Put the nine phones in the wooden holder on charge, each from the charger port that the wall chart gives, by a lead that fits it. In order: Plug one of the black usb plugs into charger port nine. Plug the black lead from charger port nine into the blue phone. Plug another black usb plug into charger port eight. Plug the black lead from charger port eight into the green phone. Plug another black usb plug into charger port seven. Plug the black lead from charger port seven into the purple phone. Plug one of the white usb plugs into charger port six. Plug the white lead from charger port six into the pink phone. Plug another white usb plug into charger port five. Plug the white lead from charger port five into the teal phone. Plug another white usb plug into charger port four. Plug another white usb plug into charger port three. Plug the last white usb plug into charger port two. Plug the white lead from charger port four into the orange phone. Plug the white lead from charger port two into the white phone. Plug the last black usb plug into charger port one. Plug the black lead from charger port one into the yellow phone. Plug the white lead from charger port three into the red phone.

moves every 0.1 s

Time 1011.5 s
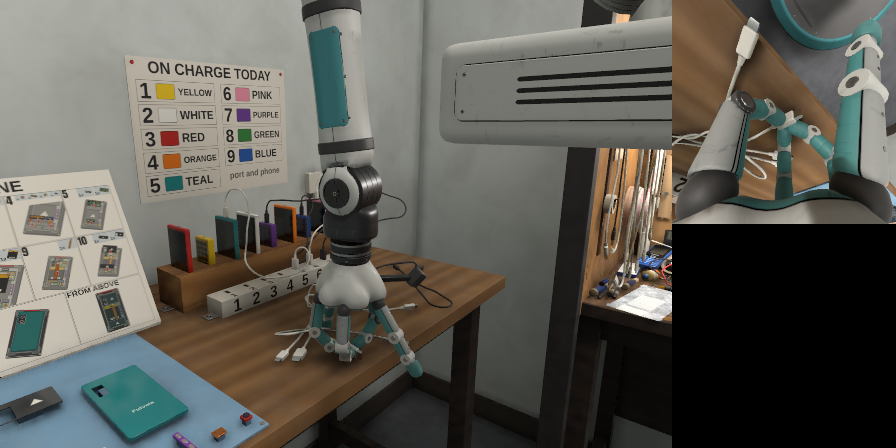C514 R502587404500600502423501436007t500489633i600468640m507510633r494509634l407470643e501422403

R501499500500500500500
hold
hold
hold
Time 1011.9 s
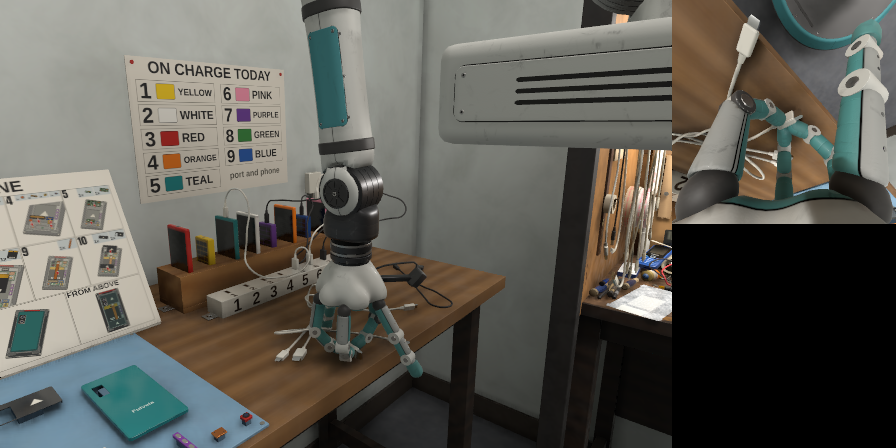C514 R502586404499600503423501436007t500489633i600468640m507510633r494509634l408470644e501422403

R501499500500500500500
hold
hold
hold
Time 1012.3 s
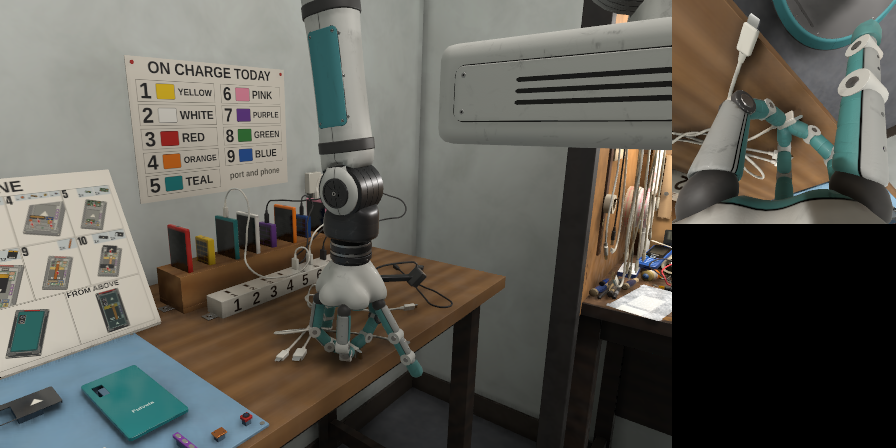C514 R502586404499600503423502436007t500489633i600468640m507510633r494509634l408470644e501422402

hold
Rt500505496m496495496r503495496l501500500
Rt500500498i504498497m499499497r500499497l492498496
Rt500495499i511496491m502503498r497503498l487496492
Rt500493500m503505499r496505499l487496492
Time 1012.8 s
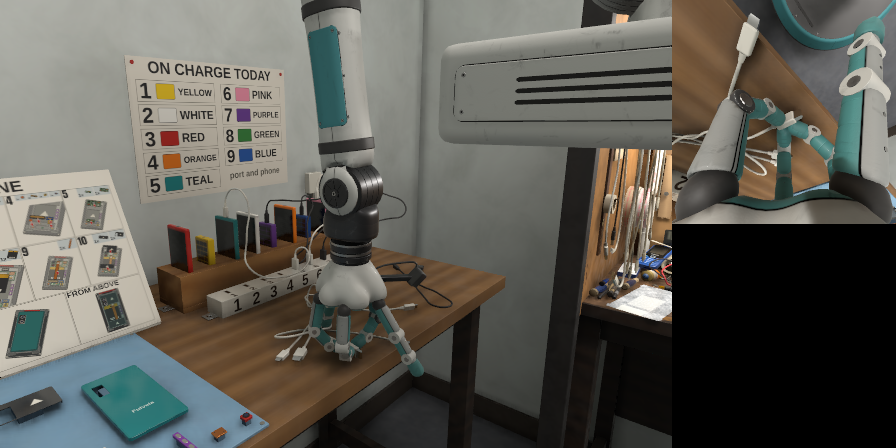C514 R502586404499600503423502436008t500488632i603466638m507510632r493510632l402468641e501422403

Rt500493500m503505500r496506500l488496491
Rt500496501i504499496m502503501r497504501l489496491
Ri503499497r499502501
hold
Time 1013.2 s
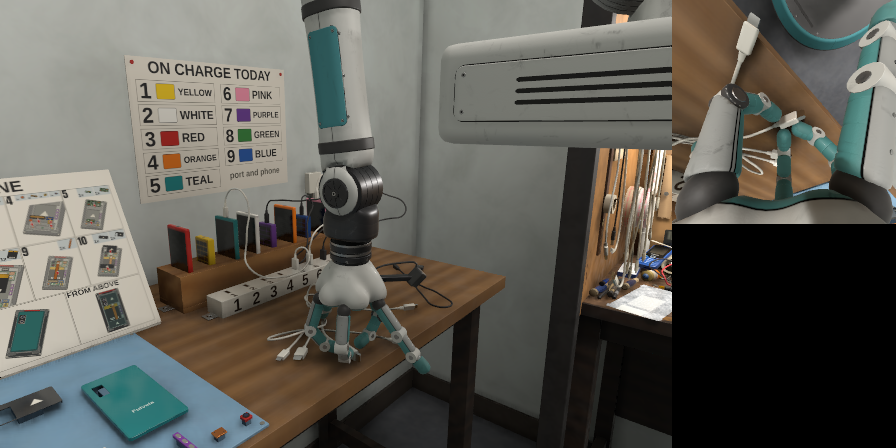C514 R502586404500600503423502436020t500481633i610464632m510515632r489515632l389464631e501422403

Ri504499496
Rt500501500
hold
hold
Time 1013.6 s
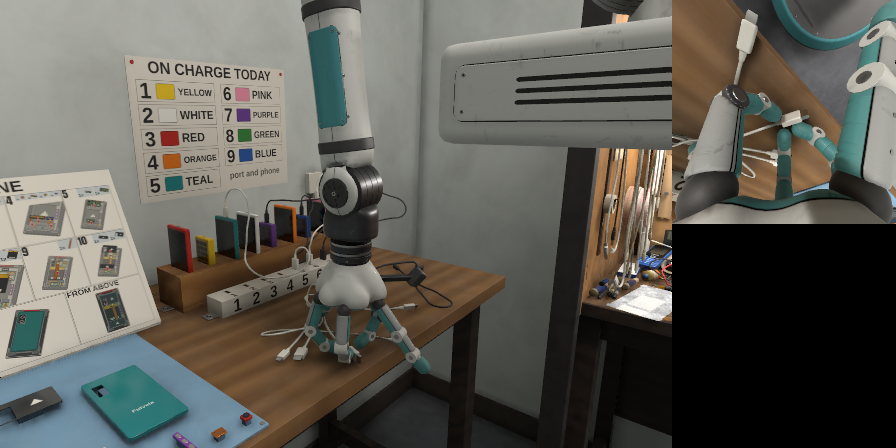C514 R502586404500600503423502436020t500482633i611464631m510515632r489515633l387463629e501422403

hold
hold
hold
R501492500497500500500
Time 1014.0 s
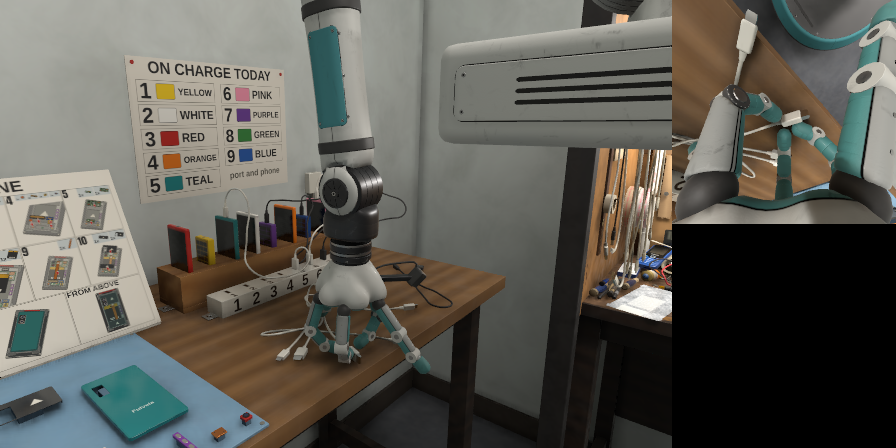C514 R502586404500600503423502436020t500482633i611464631m510515632r489515633l387463629e501422403

R500483501497501500500
R498474505498505500500
R495468508499509500500
R493464510500511500500
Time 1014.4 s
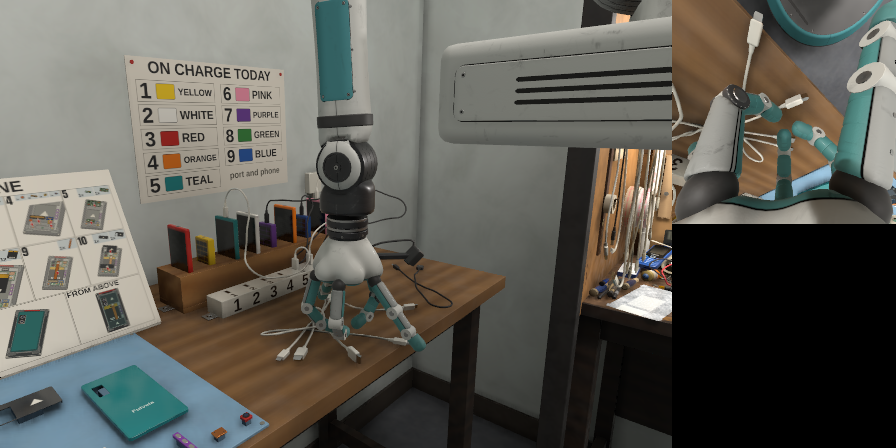C514 R500576405499600500419500441020t500482633i611464631m510515632r489515633l387463629e507412402

R493466509500511500500
R496478506500507500500
R499491503
hold
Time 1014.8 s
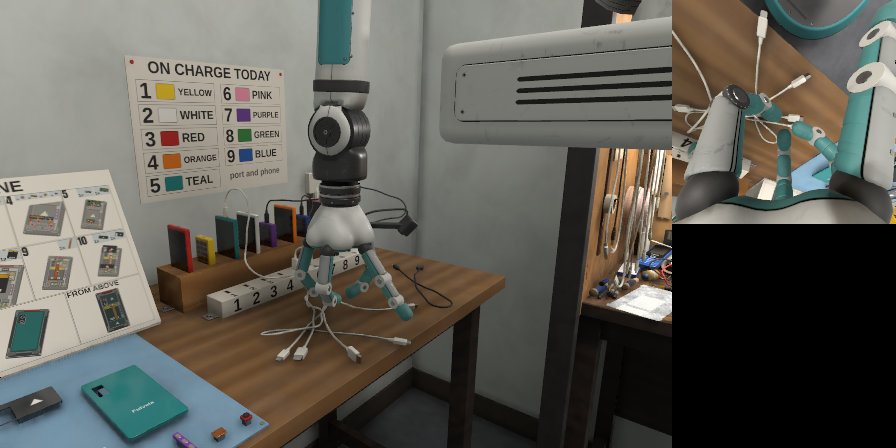C514 R498567408500600500413500450020t500482633i611464631m510515632r489515633l387463629e513404400

hold
hold
hold
R502500500500501500500
hold
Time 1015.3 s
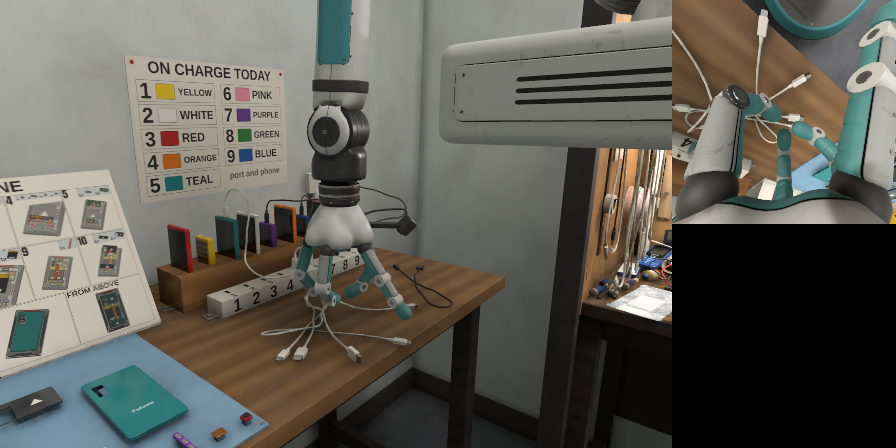C514 R498567408500600500413500451020t500482633i611464631m510515632r489515633l387463629e513404400

R501499500
hold
R502500500
R503509499500506500500
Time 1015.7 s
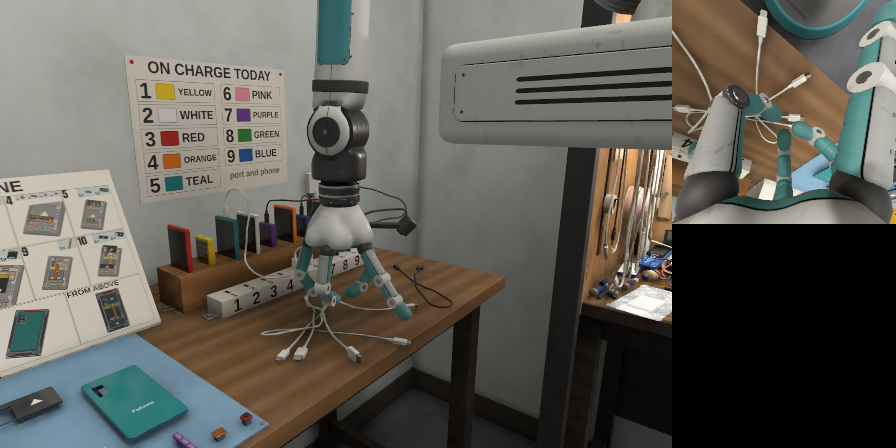C514 R498567408500600500413500451020t500482633i611464631m510515632r489515633l387463629e512404400

R505519498500513500500
R506525498500517500500
R506526498500517500500
R504525499500511500500
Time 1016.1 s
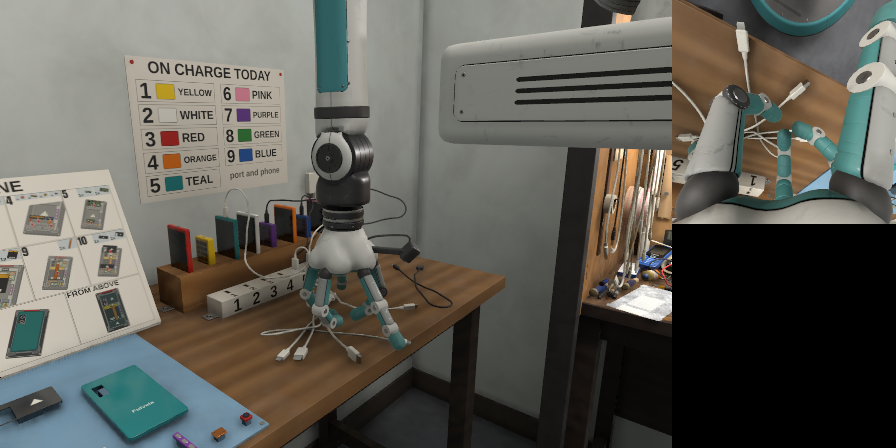C514 R500575407500600500405500468020t500482633i611464631m510515632r489515633l387463629e507413403

R502524500
R502521500
R501517500500500501500
R501512500
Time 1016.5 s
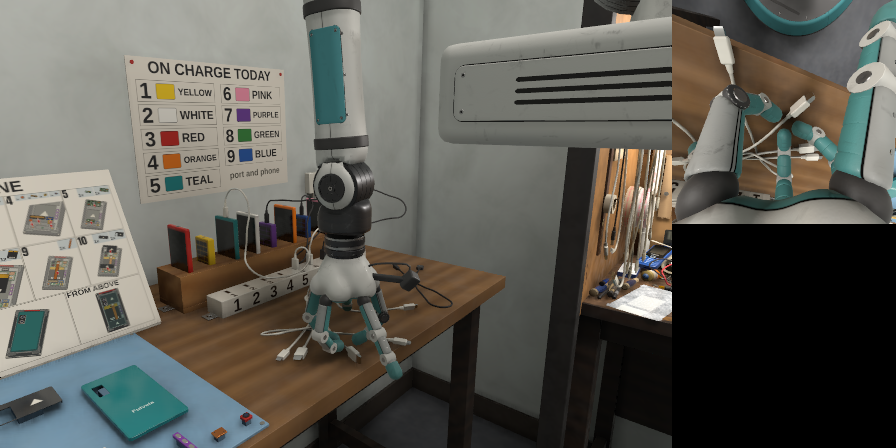C514 R500586407500600500403500475020t500482633i611464631m510515632r489515633l387463629e503422406

R501508500
hold
hold
hold
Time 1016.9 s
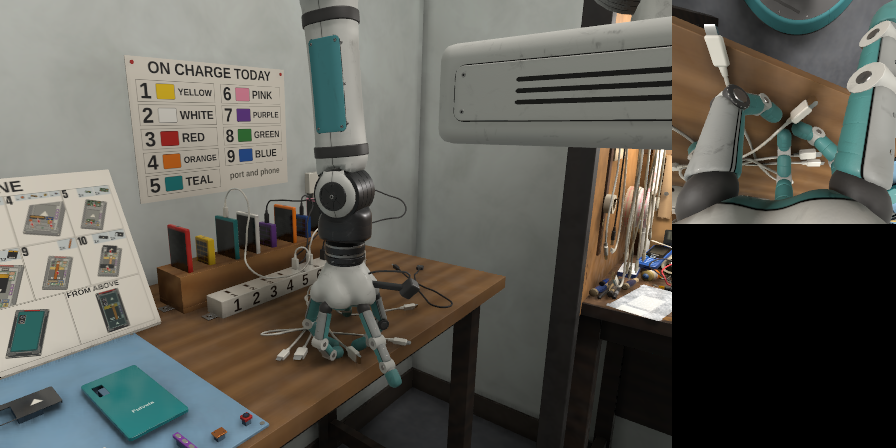C514 R500588407500600500403500475020t500483632i611464631m510515632r490515632l387463629e502424406

Rt500499500
hold
hold
Rt500501500i502499498m499499500r501499500
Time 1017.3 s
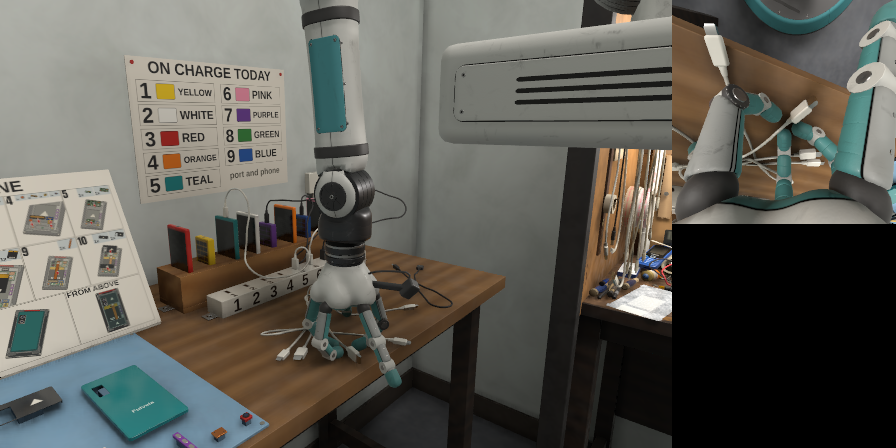C514 R500588407500600500403500475020t500482632i611464631m510514632r490515632l387463629e502424406

Rt500504500m497496500r503496500
hold
R502500500t500504500m498496500r503496500
Rt500504500m497496500r503496500
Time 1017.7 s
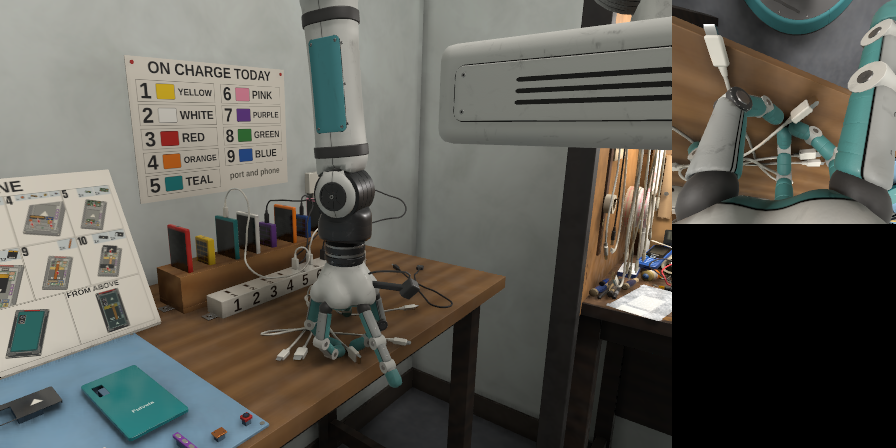C514 R500588407500600500403500475011t500486632i611464631m508511632r492511632l387463629e502424406

Rt500504500r502496500
Rt500504500m497497500r502496500
Rt500504500m497496500r503496500
Rt500505500m496496500
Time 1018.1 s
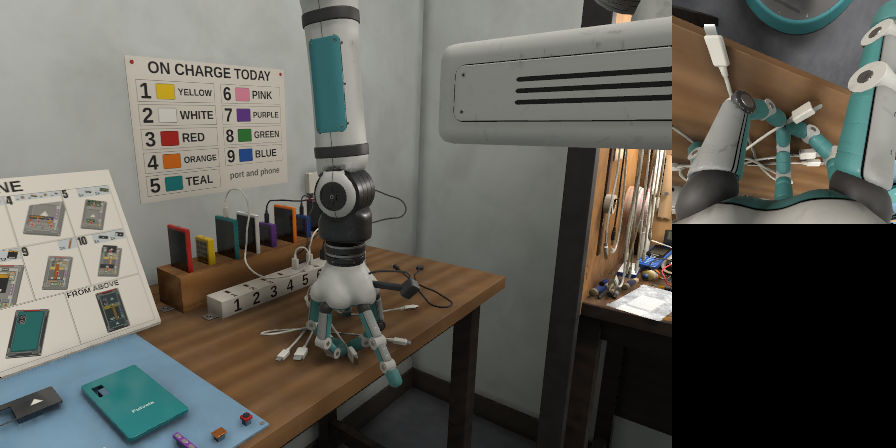C514 R500588407500600500403500475004t500490632i611464631m507507633r493508633l387463629e502424406

Rt500505500m499500500r504496501
Rt500501499r505495501
Rt500500499r504496500
Rt500507494i501500499m494493494r504495494l501501501
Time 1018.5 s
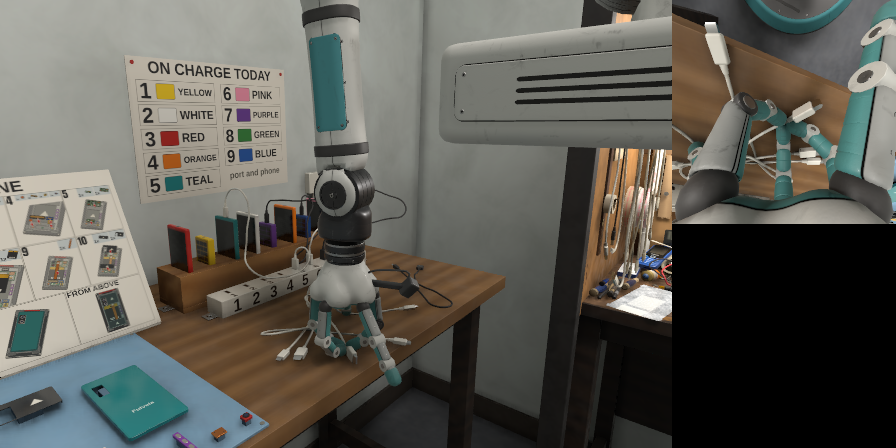C514 R500588407499600500403500475003t500490634i611464631m507508634r495505634l387463629e502423406

Rt500514488i498501502m490489489r507491489l504501504
Rt500519484i495502504m488486486r510488485l507502506
Rt500517485i493502506
Rt500511491i493502506m491491491r508493491l506502505
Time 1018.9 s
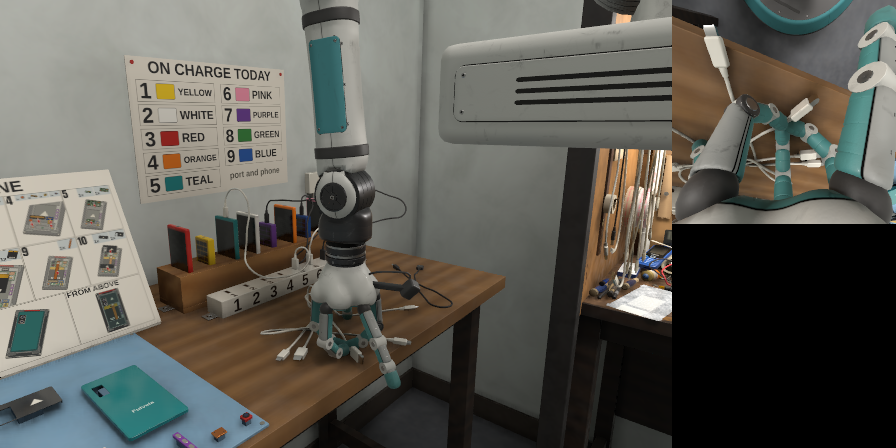C514 R500589407500600500403500475000t500495631i606466635m506504631r495504631l391464633e502424407

Rt500509493i494502505m492492493r507493493l506502505
Rl506502505
Rt500511491m491491491r508492491l506502505
Rt500513488m490490488r509490489l506502505
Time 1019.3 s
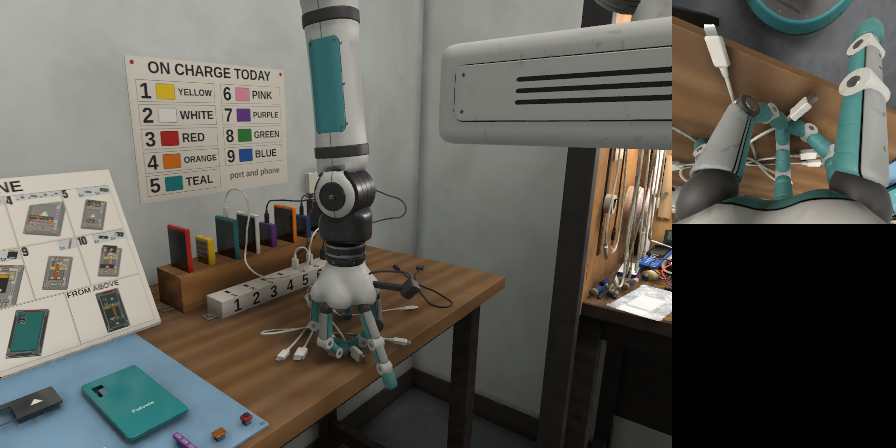C514 R500588407500600500403500475000t500495631i601467639m506504632r495504632l393465634e502424406

Rt500514487i499500501m489489487r510489488l508503506
hold
hold
R501496499
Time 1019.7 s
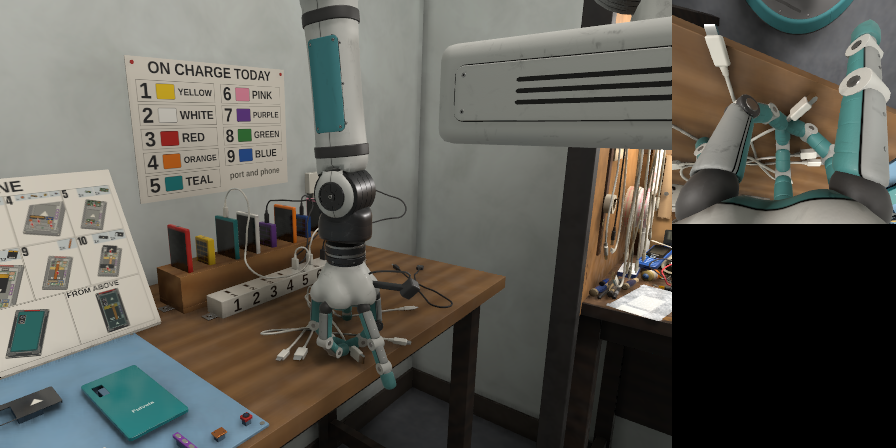C514 R500588407500600501403500475000t500495631i599468640m506504632r495504632l394465635e502424406

R502489499
R502480500m489489488l506502504
R501471501t500510491i499500501m491492491r508492491l505502503
R501467500t500506495i498501501m493494495r506495495l506502503
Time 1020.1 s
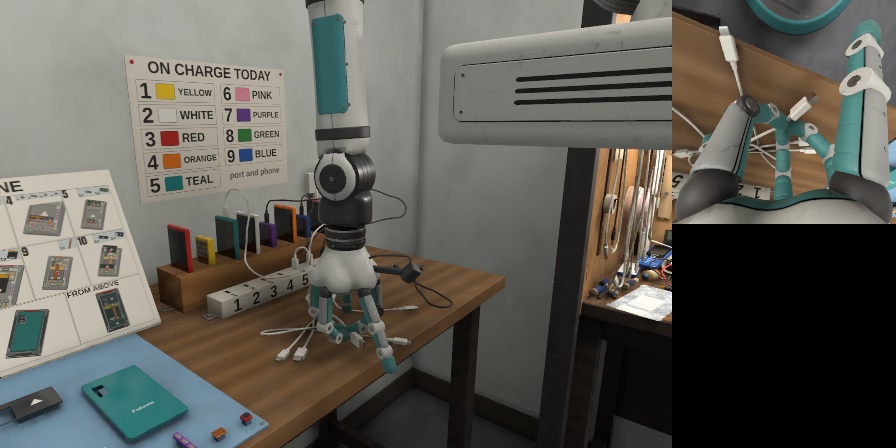C514 R500581407500600500403500475000t500495631i600467640m506504632r495504632l402468641e505416405

R501466500i499500501m493495495l505502503
R501475500l505501502
Ri503499498r505495495l504501502
R501498500
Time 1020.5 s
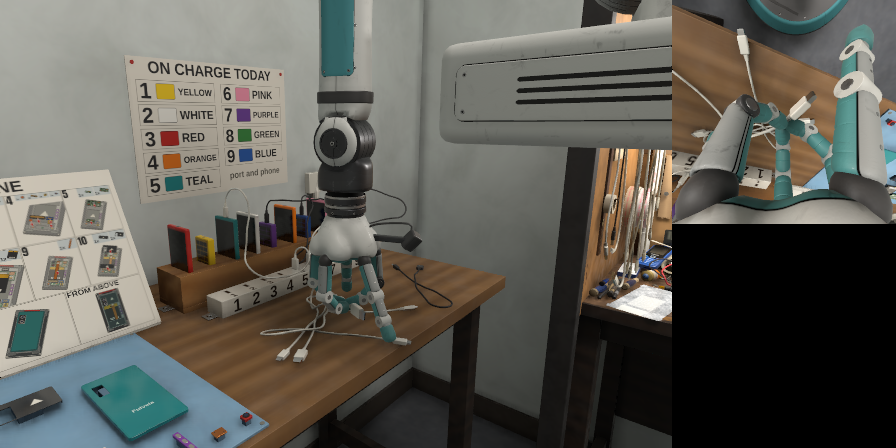C514 R500571407500600500403500475000t500495632i596468642m506505633r495504632l408470644e511407402

Rl503501501
hold
R502499500
hold
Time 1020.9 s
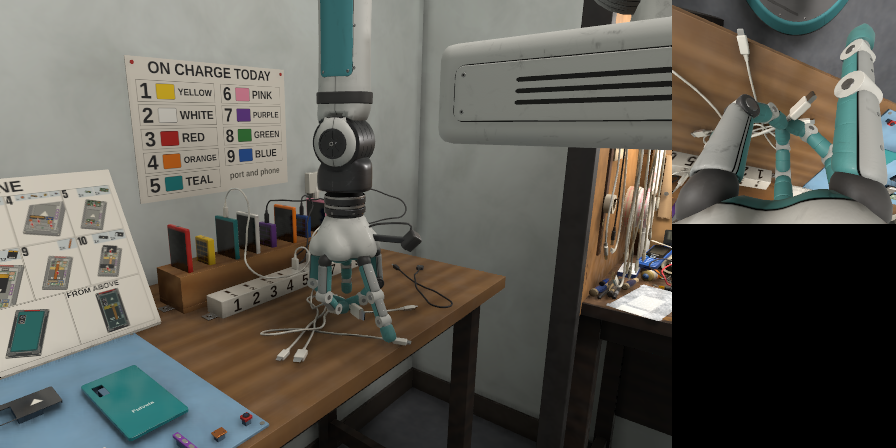C514 R500571407500600500403500475000t500495632i597468642m506505633r495504632l411471645e511407402

hold
hold
hold
hold
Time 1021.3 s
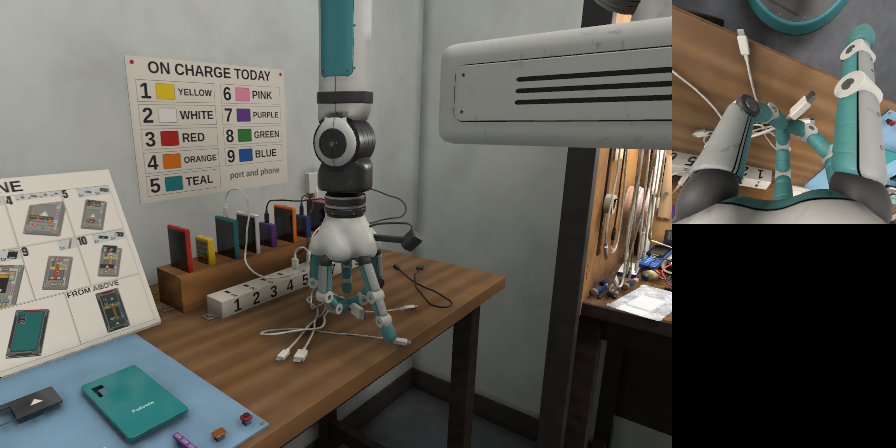C514 R500571407500600500403500475000t500495632i597468642m506505633r495504632l411471645e511407402

hold
hold
hold
hold
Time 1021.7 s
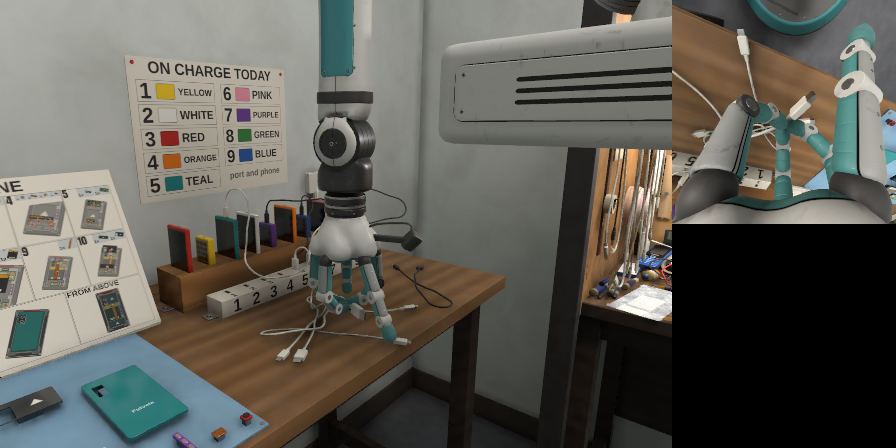C514 R500571407500600500403500475000t500495632i597468642m506505633r495504632l411471645e511407402

hold
hold
hold
hold
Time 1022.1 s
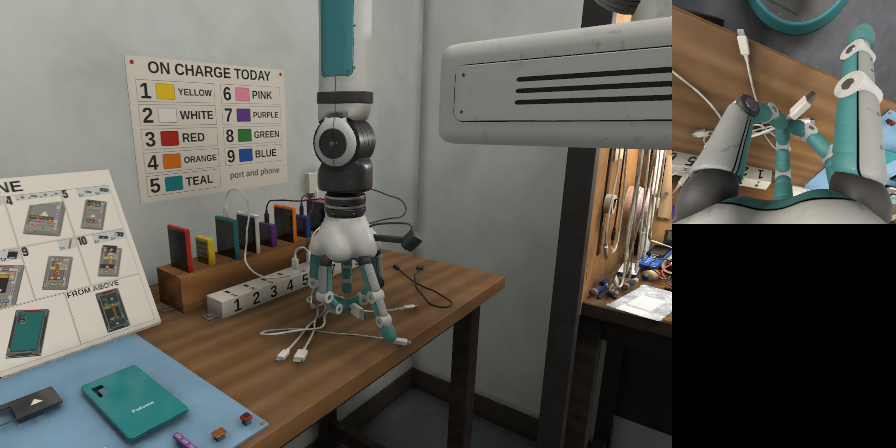C514 R500571407500600500403500475000t500495632i597468642m506505633r495504632l411471645e511407402

hold
hold
Ri504499497r504498501l503501501
Ri505499496r494511508l514505505
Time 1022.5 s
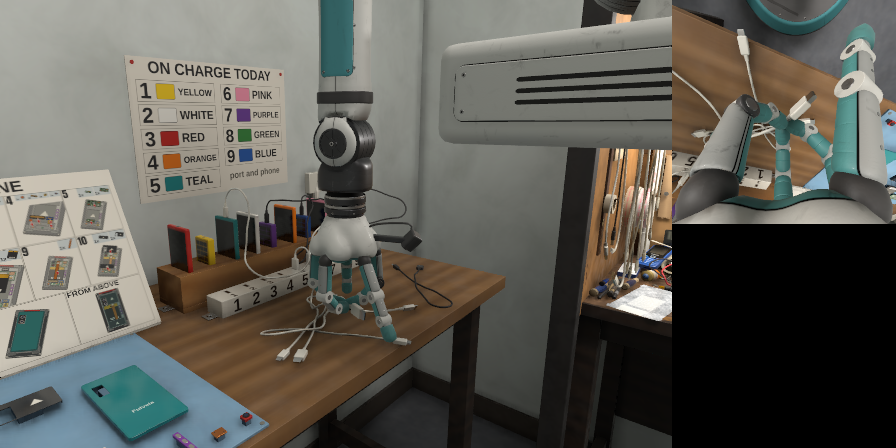C514 R500571407500600500403500475000t500495632i597468642m506505633r495504632l411471645e511407402

Rl515505505
Ri506498496r494511508l515505505
Rr494510507l515505503
Rl515505503
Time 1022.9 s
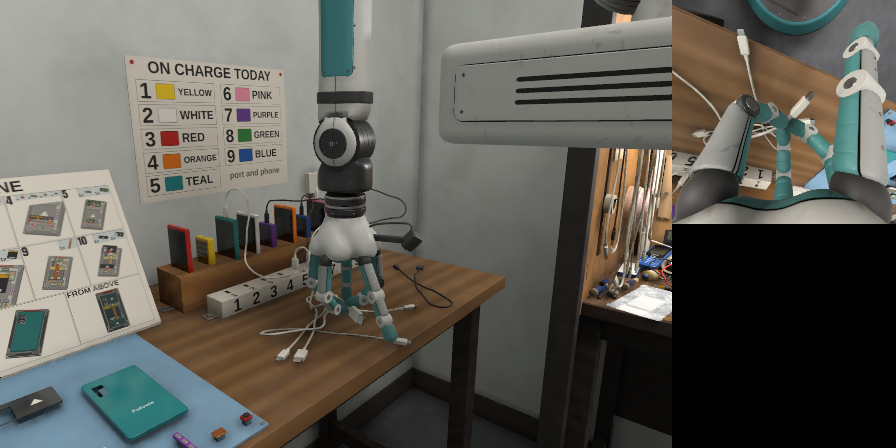C514 R500571407500600500403500475001t500494633i600467640m505507635r493508635l428477651e511407402

Ri501500499l514505502
Rl512504502
Rr496506505l511504501
Ri503499498r498504504l511503501
